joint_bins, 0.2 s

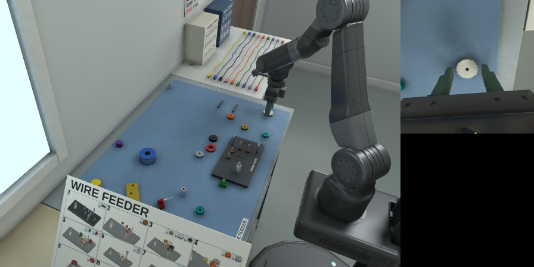R joints 38 39 93 0 48 -38, 389 -337 883, 0 0 -100, 1 -100 0, 51. Torso joints 440. Base. Camera 253 843 1688, 26 -72 -64, -92 -39 7

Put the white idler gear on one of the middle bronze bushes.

128 131 129 128 124 128 118 128 128 128 128
